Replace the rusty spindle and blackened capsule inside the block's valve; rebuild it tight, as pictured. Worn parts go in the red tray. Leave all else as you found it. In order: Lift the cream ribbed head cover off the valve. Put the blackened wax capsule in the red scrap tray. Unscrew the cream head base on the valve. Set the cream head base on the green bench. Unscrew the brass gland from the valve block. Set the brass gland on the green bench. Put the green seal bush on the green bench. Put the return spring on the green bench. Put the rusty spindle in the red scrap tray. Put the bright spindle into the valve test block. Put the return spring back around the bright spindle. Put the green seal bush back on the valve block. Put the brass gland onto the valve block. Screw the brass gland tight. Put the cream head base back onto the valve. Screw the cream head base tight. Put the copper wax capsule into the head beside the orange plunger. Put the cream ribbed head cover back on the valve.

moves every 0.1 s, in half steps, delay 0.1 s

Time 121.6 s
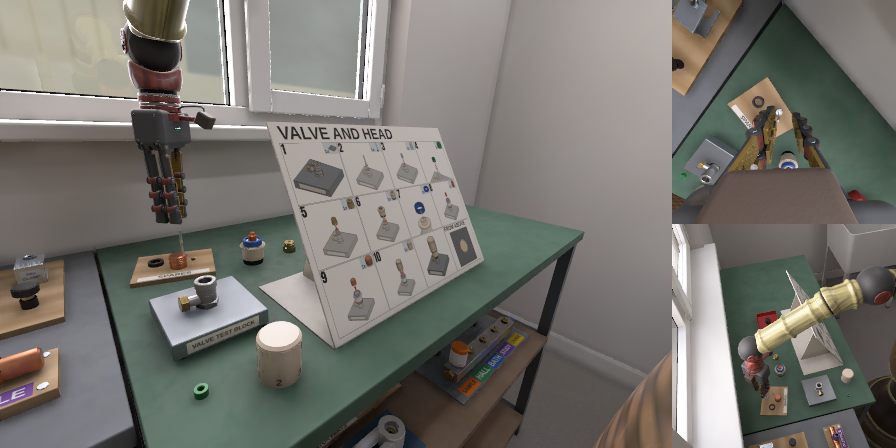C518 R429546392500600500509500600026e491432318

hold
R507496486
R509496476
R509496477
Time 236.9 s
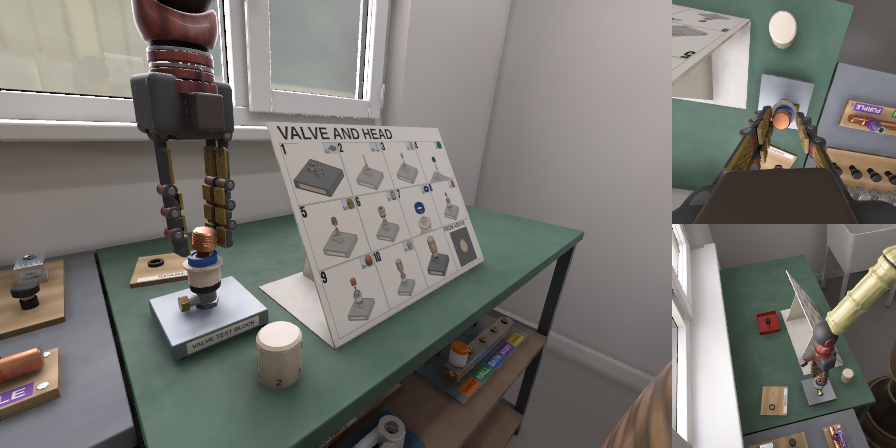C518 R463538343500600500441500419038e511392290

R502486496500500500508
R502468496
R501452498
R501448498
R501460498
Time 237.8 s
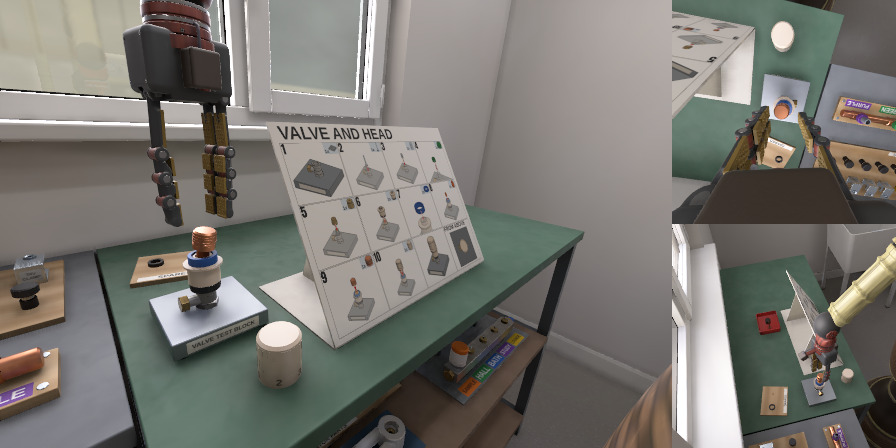C518 R463528342500600500441500419046e515387286

R502498496500480500500
R502498496502456501500
R501500498502426501500
R501500498500406500500
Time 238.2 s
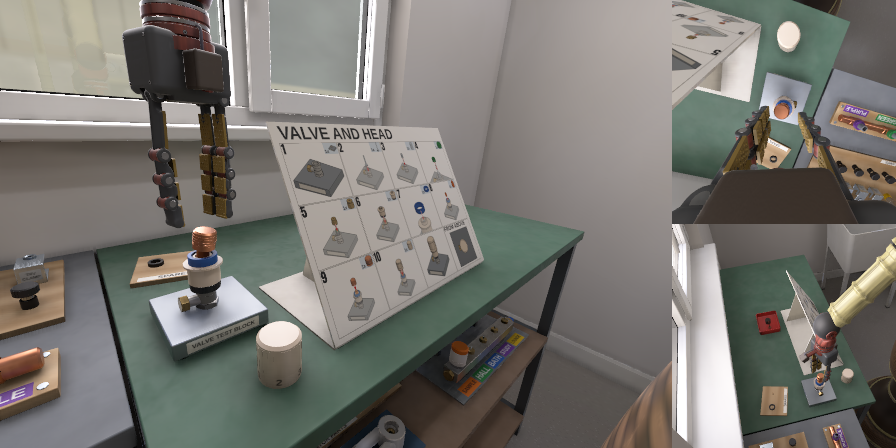C518 R463529342500600500448500415046e515387286

R501502498500396500500
R501502498500396500500
R503502499500396500500
R503500499500394500500
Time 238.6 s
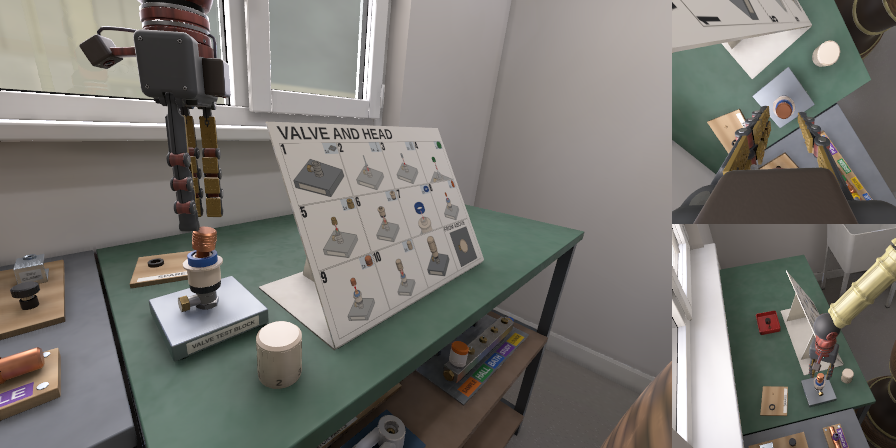C518 R462530342500600500519500402046e514388286

R503502499500394500500
R501502498500394500500
R502502496500394500500
R501500498500394500500
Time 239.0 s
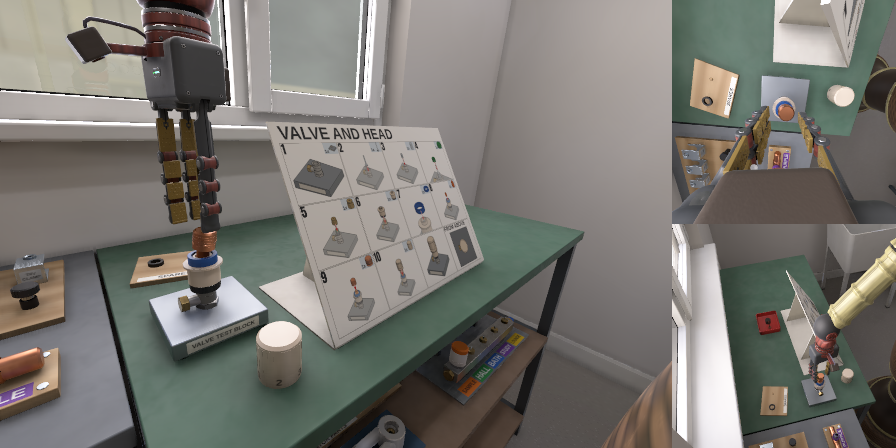C518 R463531343500600500580500441046e514388286

R502498496500394500500
R501498498500398500500
R501498498500416500500
R501502498500438500500
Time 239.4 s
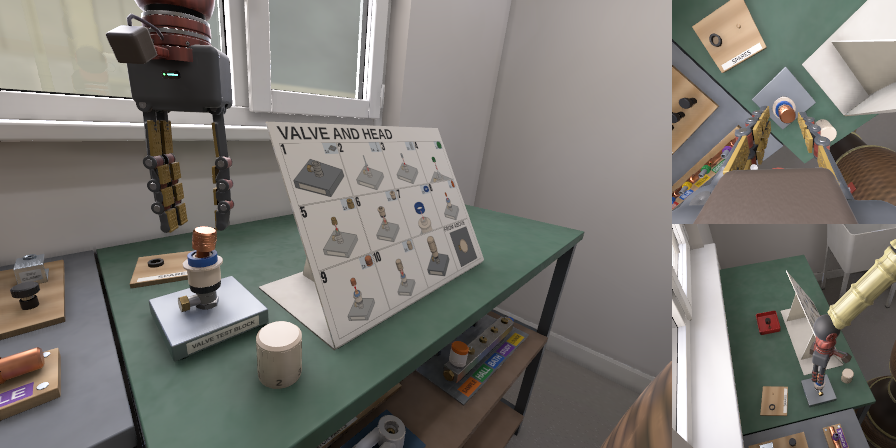C518 R463531342500600500600500502046e514388287

R501518498500466500500
R501534498
R504534497500498500500
R501522498500500500474
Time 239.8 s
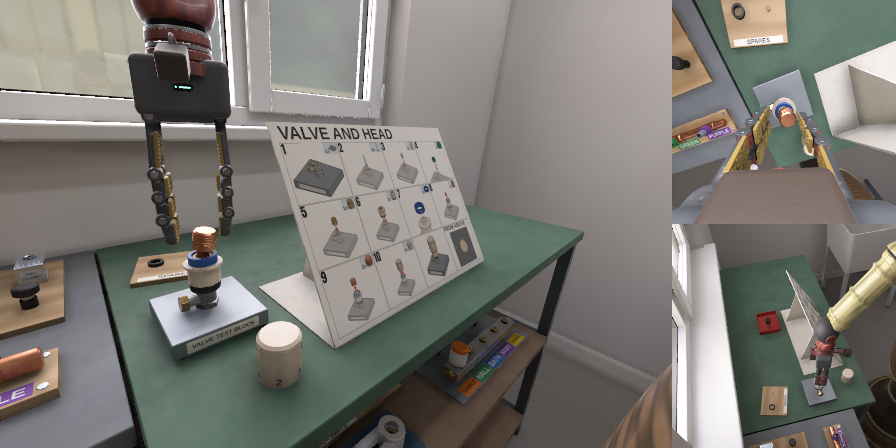C518 R463535342500600500592500538046e512390288

hold
R501500498
hold
hold
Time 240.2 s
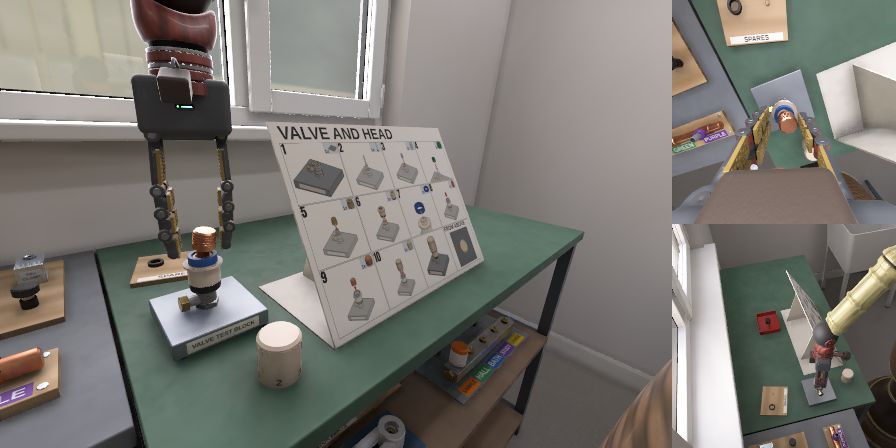C518 R463538342500600500592500539046e511392290

hold
hold
hold
hold
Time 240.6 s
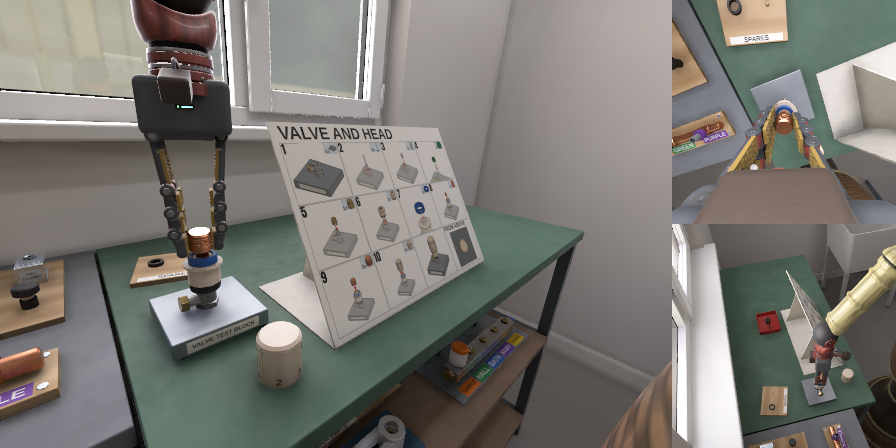C518 R463538343500600500592500538027e511392290

hold
R501496498500500500490
hold
hold
hold
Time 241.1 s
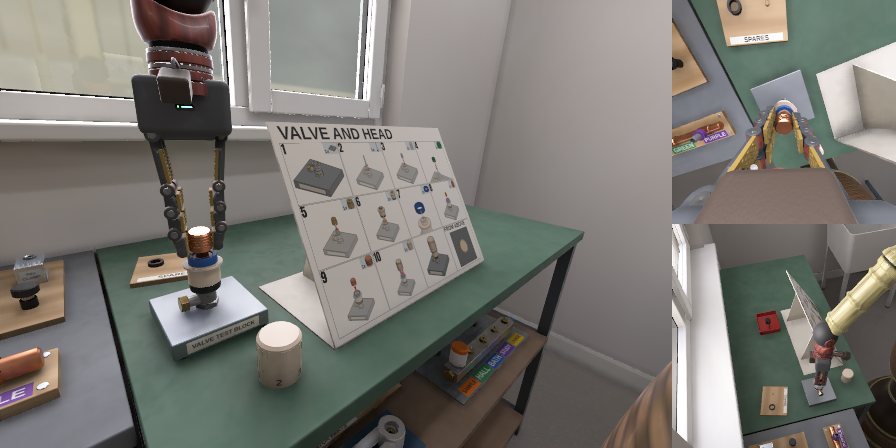C518 R462538343500600500592500538026e511392290

hold
hold
R502496496502500501512
hold
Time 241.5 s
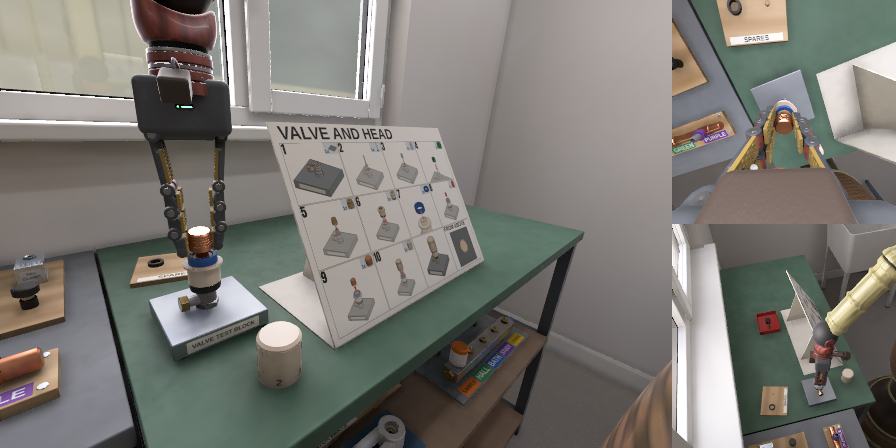C518 R462538343500600500592500538026e511392290

hold
hold
hold
hold
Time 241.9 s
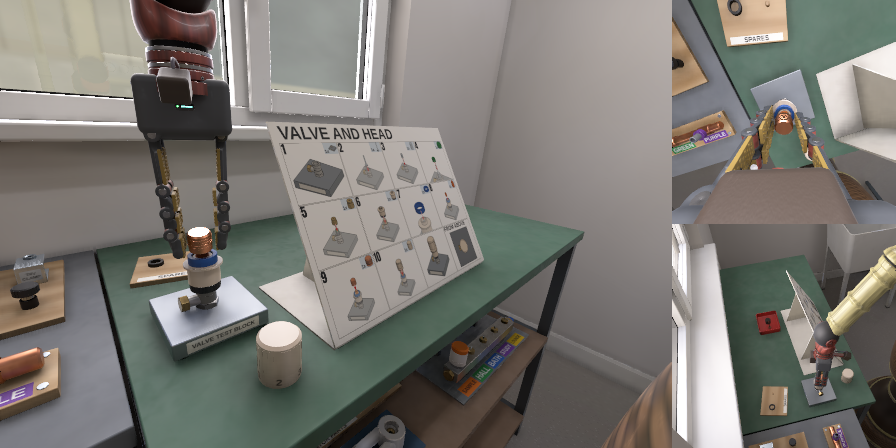C518 R463538342500600500592500538038e511392289

R503486499500500500508
R503466499
R501450498
R502448496
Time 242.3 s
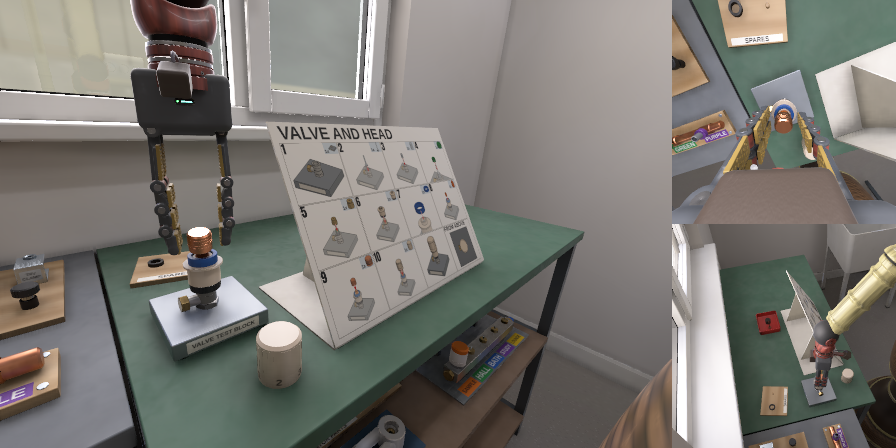C518 R463536343500600500592500538046e512391288

R501462498
R501480498
hold
hold
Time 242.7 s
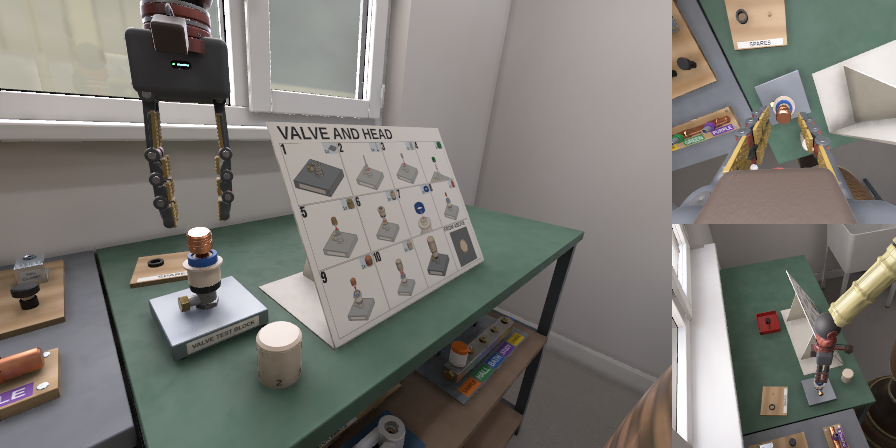C518 R463528342500600500592500538046e515387286

hold
R504498497500520500500
R504500497500542500500
R501500498500568500500
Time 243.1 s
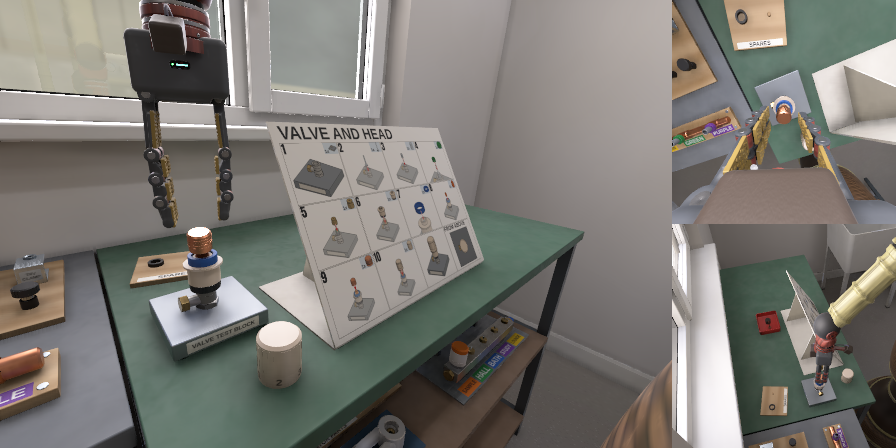C518 R463529343500600500594500534046e515387286

R501502498500586500500
R501502498500596500500
R501504498500598500500
R501502498500600500500
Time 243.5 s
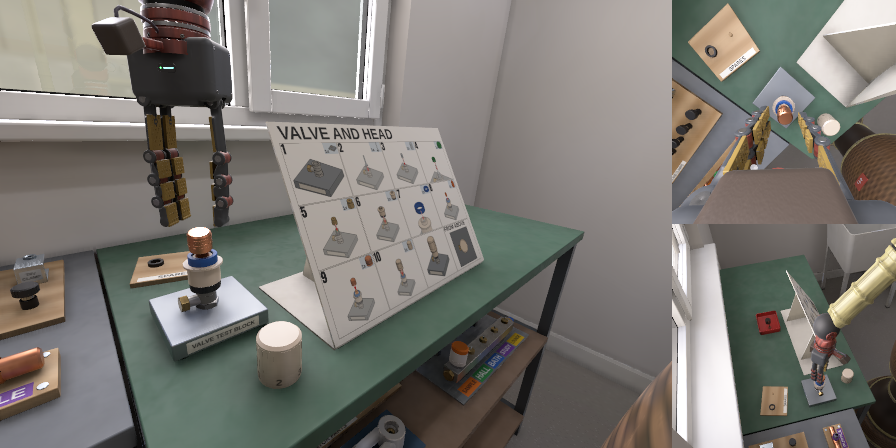C518 R463530343500600500598500480046e514388286

R501502498500600500500
R501502498502598501500
R501502498502596501500
R502500496500580500500
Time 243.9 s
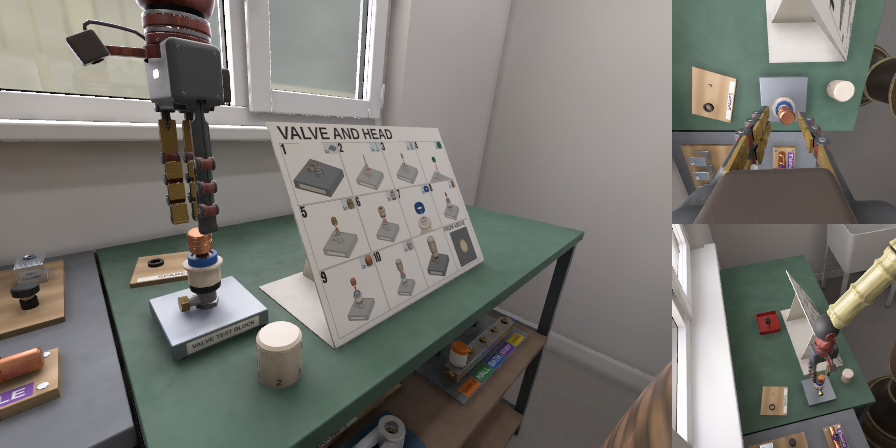C518 R463531343500600500568500427046e514388287

R502502496500558500500
R501516498500532500500
R501532498
R501534498
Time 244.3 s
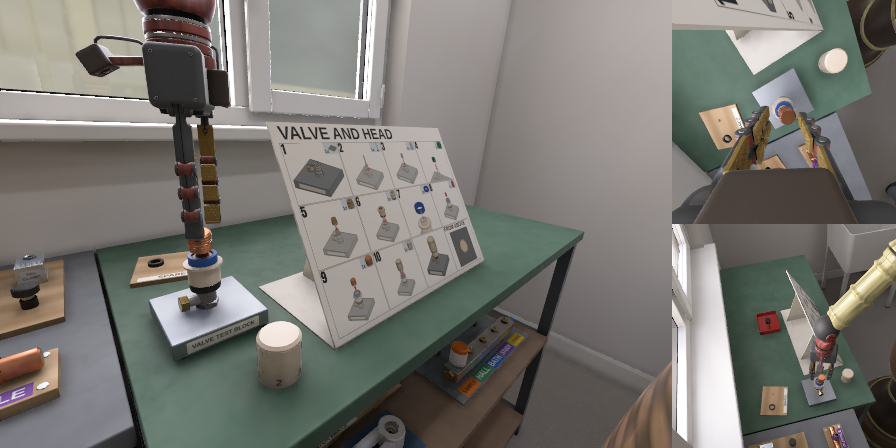C518 R463533343500600500523500403046e513389287

R501524498502498501474
hold
hold
hold
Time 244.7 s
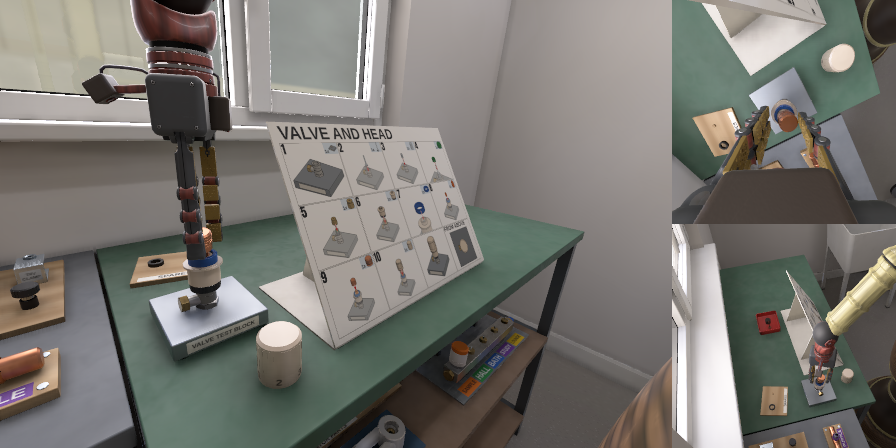C518 R463539343500600500523500403046e511392289

hold
hold
hold
hold
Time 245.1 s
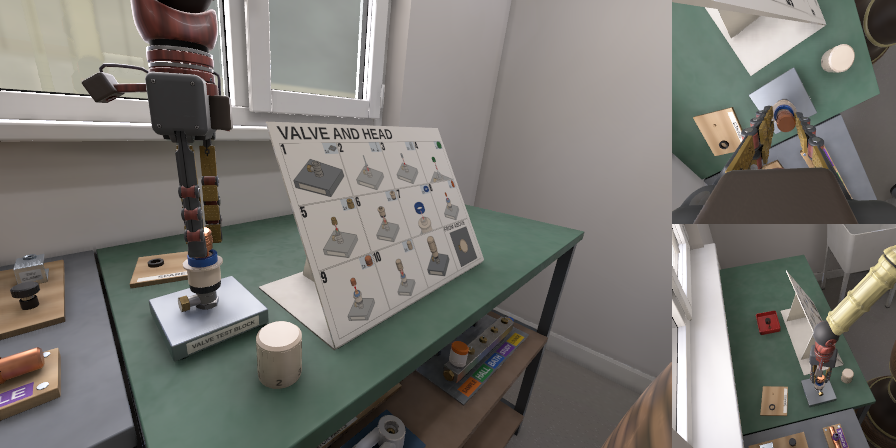C518 R463538342500600500523500403030e511392289

hold
hold
hold
R501498498500500500490
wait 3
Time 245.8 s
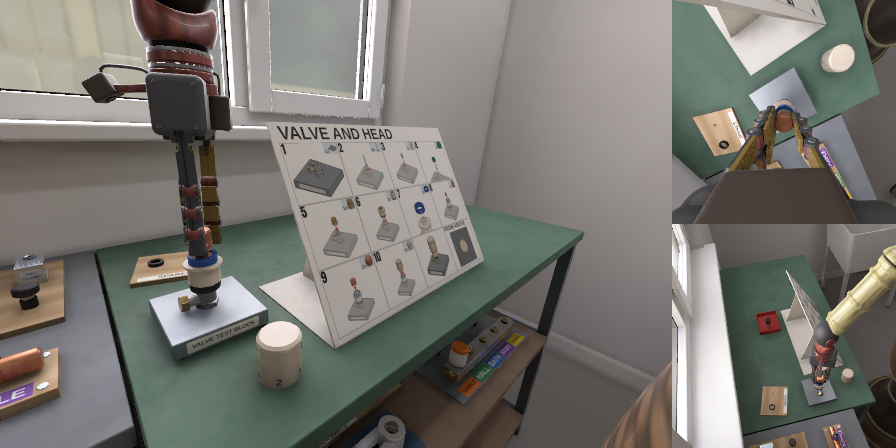C518 R463538343500600500523500403026e511392289

hold
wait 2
R501496498500500500512
hold
hold
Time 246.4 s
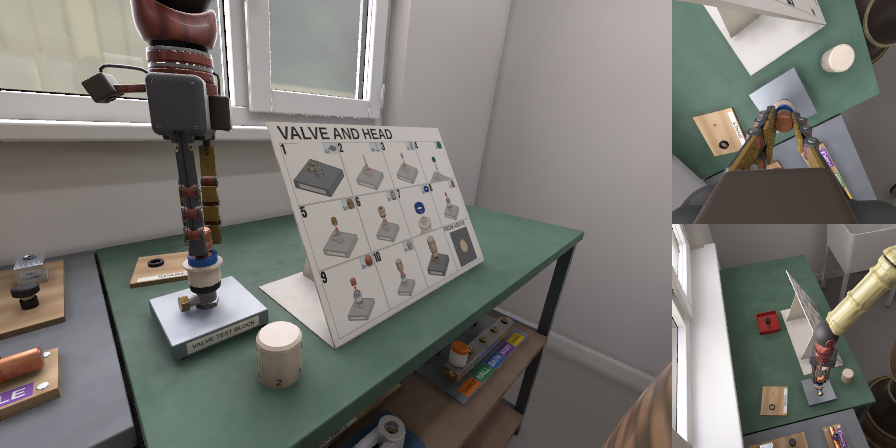C518 R463538343500600500523500403026e511392289

hold
hold
hold
R503486499500500500508
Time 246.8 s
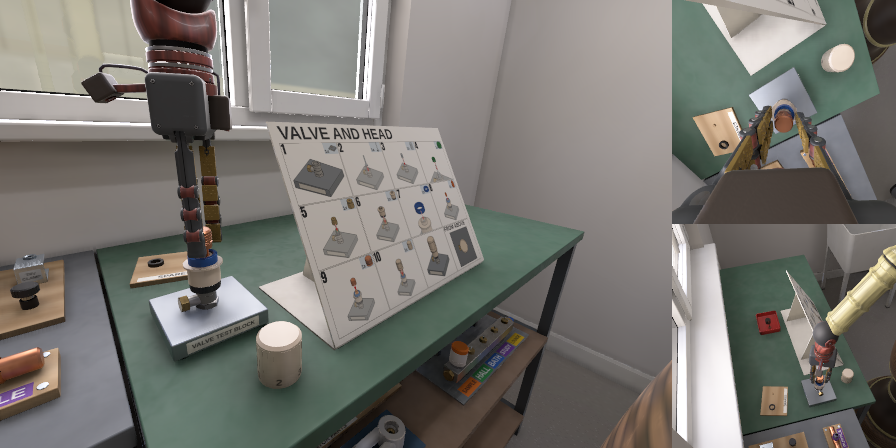C518 R462538343500600500523500403038e511392289

R503468499
R501452498
R502448496
R502460496
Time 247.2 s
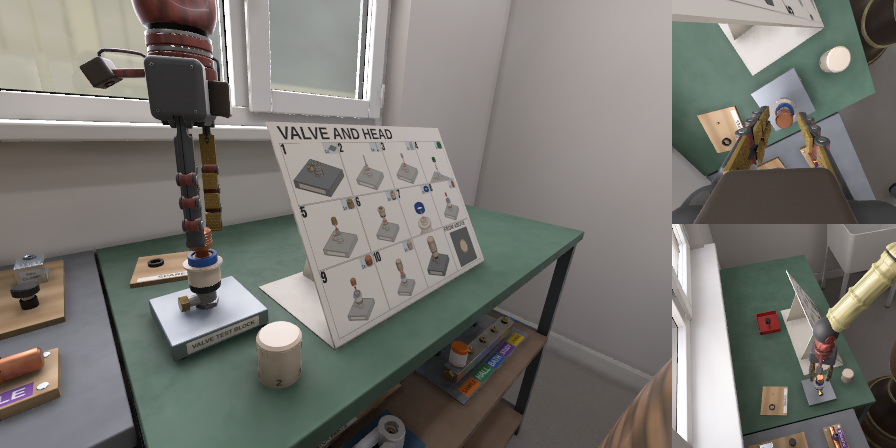C518 R463533343500600500523500403046e513389288

hold
hold
hold
R501496498
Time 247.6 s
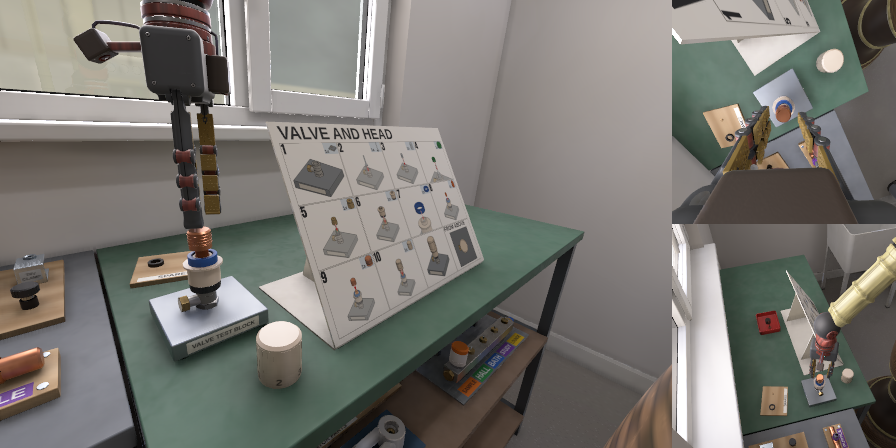C518 R463529342500600500523500403046e515387286

R504494495500500500522
R515490487
R529488476
R550488460
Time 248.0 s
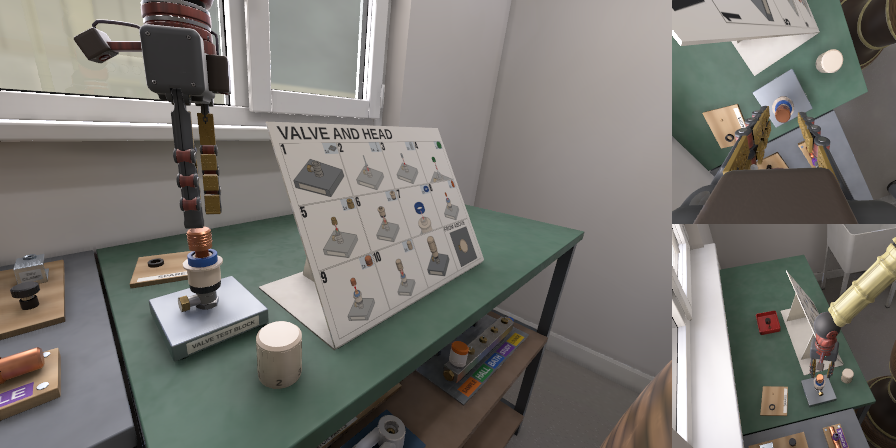C518 R464528342500600500523500403046e515386285

R567494443
R578504435
R580516434
R575536440
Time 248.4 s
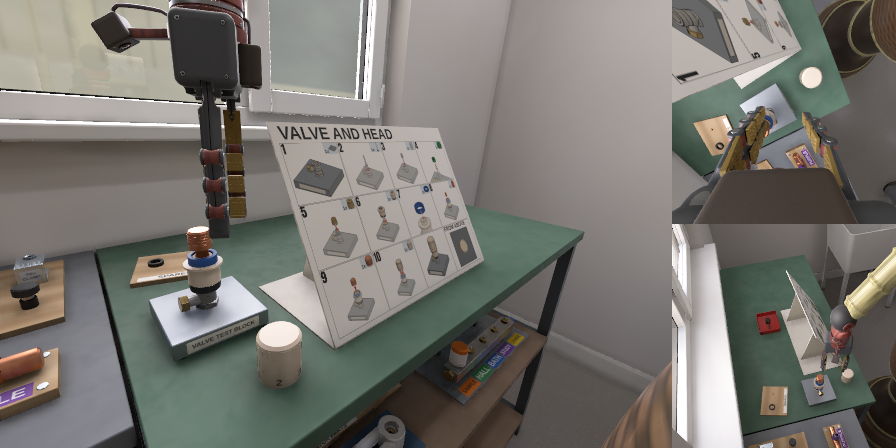C518 R476528332500600500523500403063e523381278

R564552449
R547568462
R533576473
R518566486500498500500
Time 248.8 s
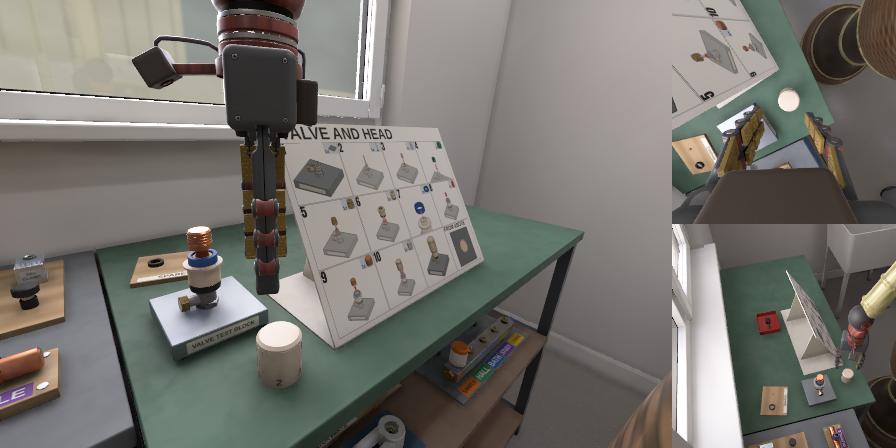C518 R489538322500600500523500403068e526381277

R508544493
R504518497
hold
hold
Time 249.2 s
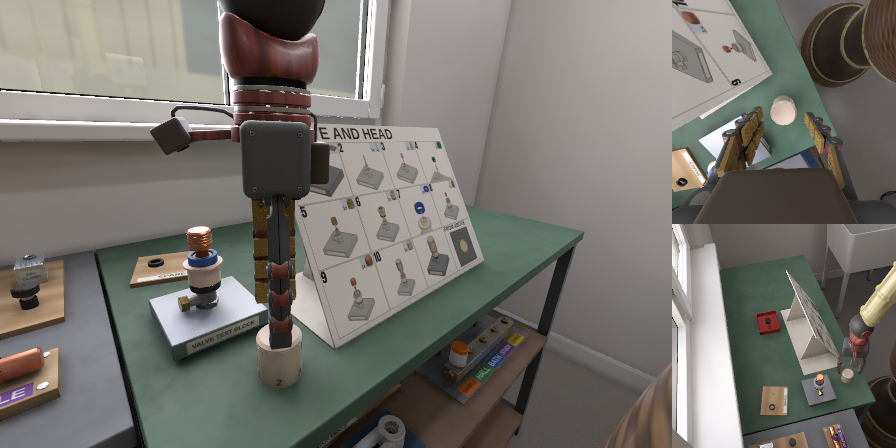C518 R491548320500600500524500403068e523387282

hold
R500498500
hold
hold
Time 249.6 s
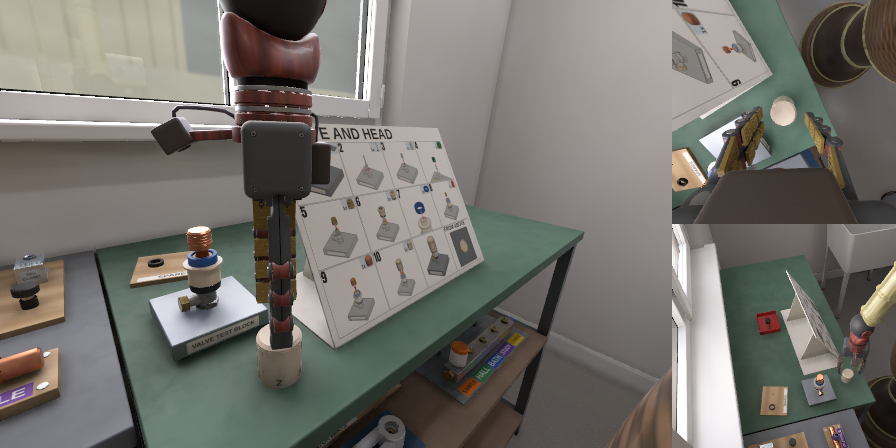C518 R491548320500600500524500403068e523387282

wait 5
R503498499
hold
hold
hold
R501514498
R500532500
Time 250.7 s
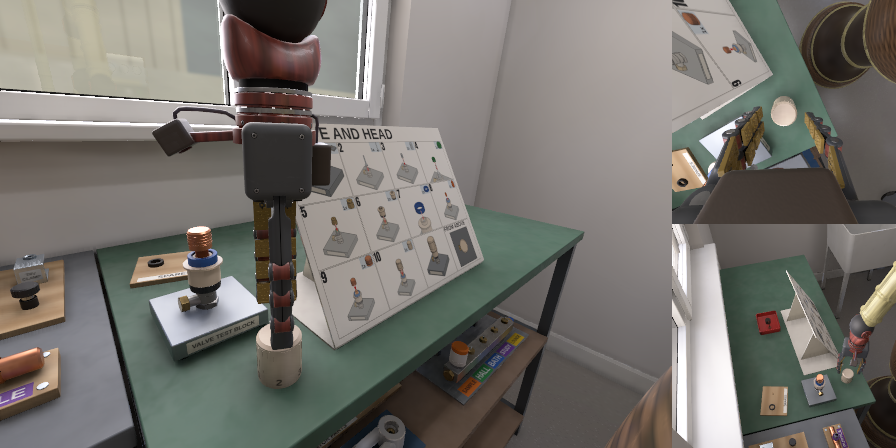C518 R491549320500600500524500403068e523387282

R501546498
R501548498
R501542498
R501532498500500500467
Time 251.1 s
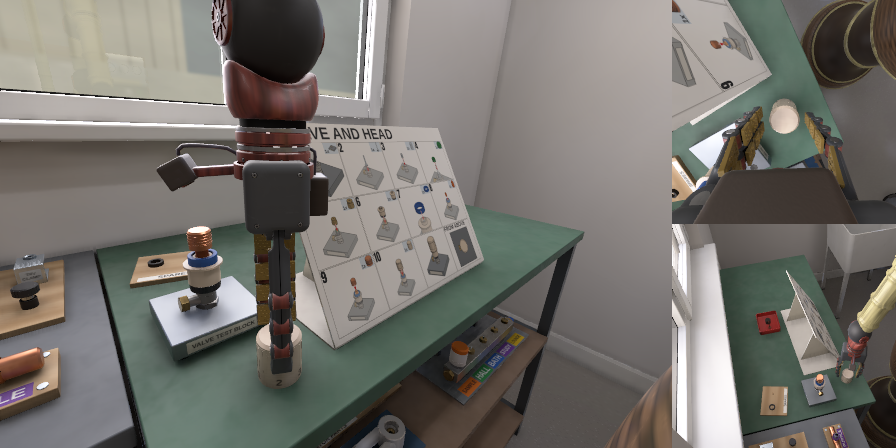C518 R491557320500600500524500403068e519393287

R502518496
R501508498
hold
hold
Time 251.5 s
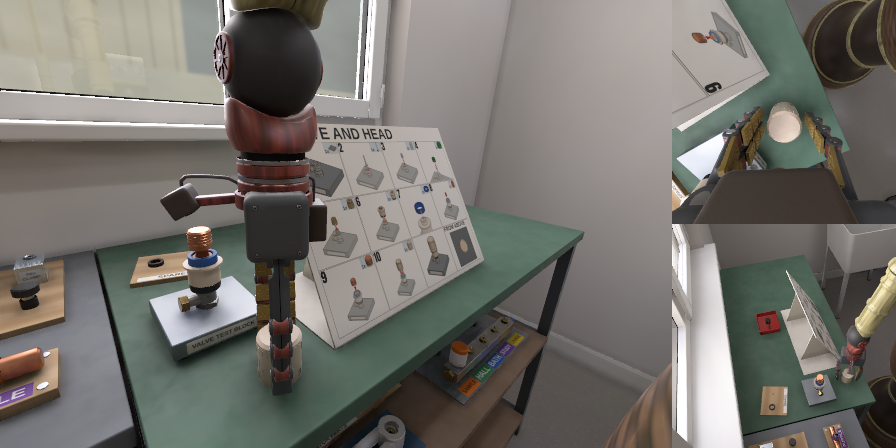C518 R491562320500600499524499403067e516396289

hold
hold
hold
hold
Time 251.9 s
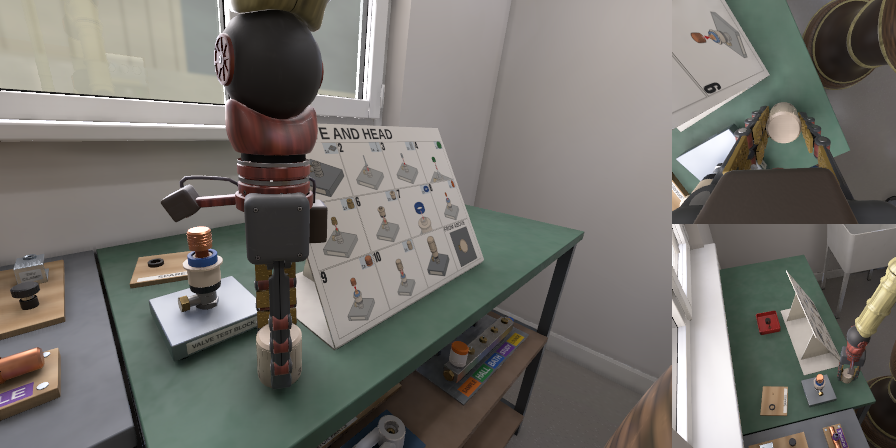C518 R491562320500600500524500403046e516396290

hold
R501488498
R501474498
R499440502
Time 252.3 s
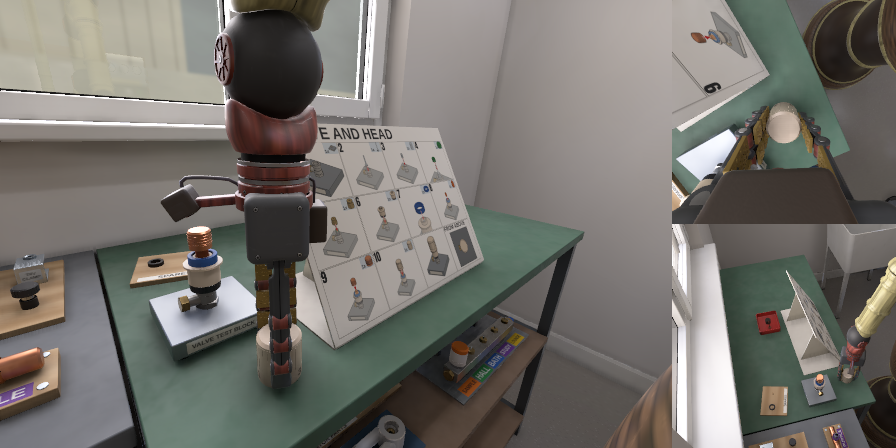C518 R491562320500600500524499403046e517396289

R496410503
R489388508
R480386515500498500500
R462392528
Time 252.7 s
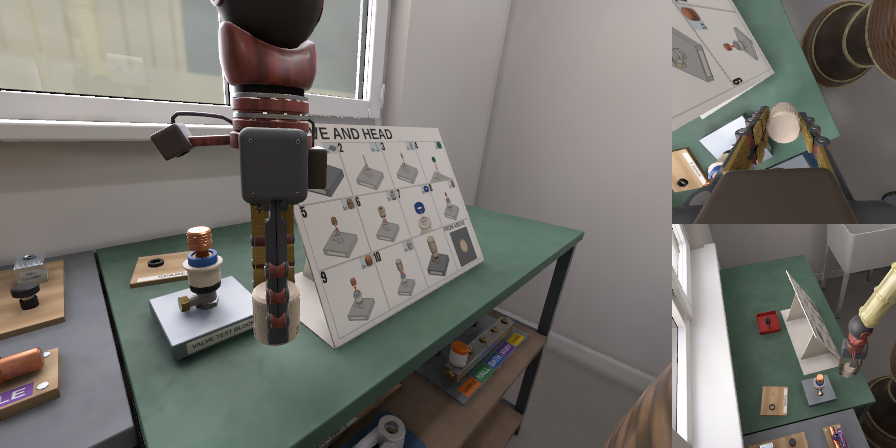C518 R490547321500600500524500403046e523386281

R447406541
R429428555
R422452562498498499500
R418474565
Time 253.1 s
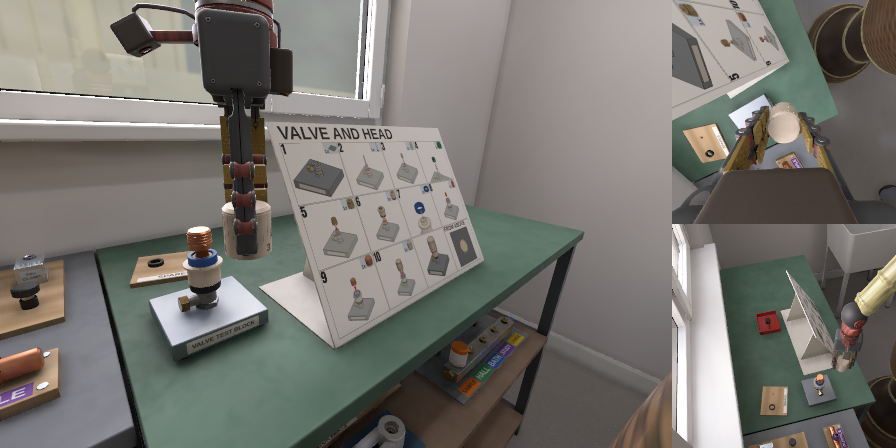C518 R480528329500600500524500403046e525380277

R424490561
R444502544501498503500
R466506524
R487502509
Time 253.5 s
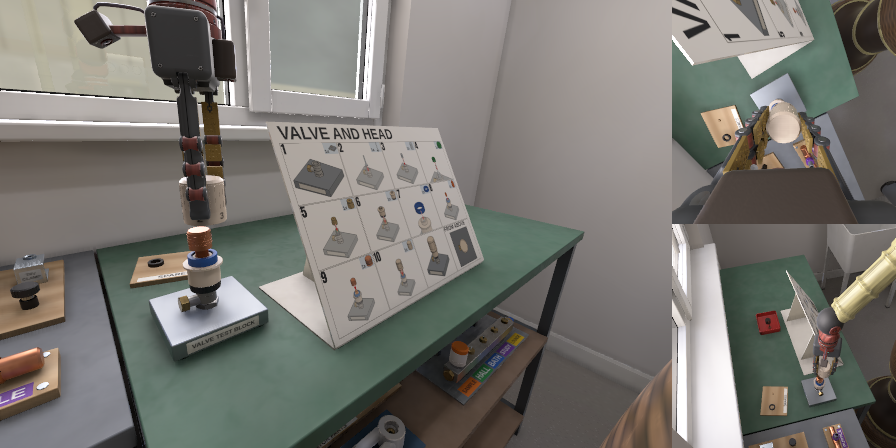C518 R466525340501600499525499403046e516385284

hold
R501496498502500501500
hold
hold
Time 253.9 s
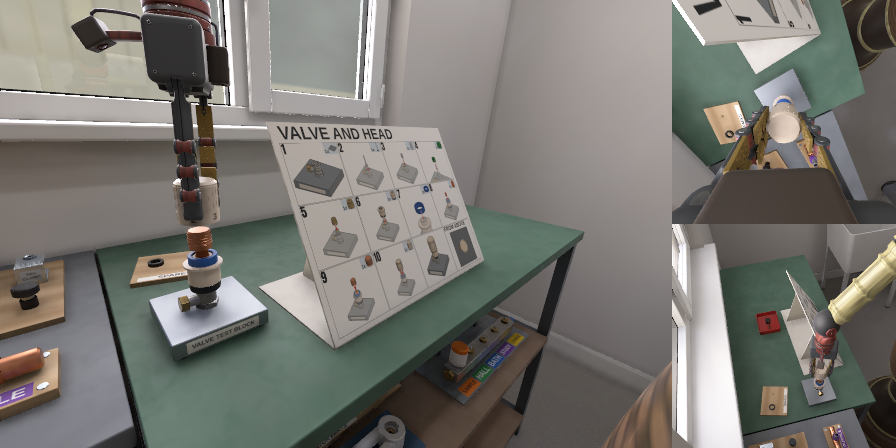C518 R463526343500600500526500403046e515386285

hold
hold
hold
R504498497
R504504497
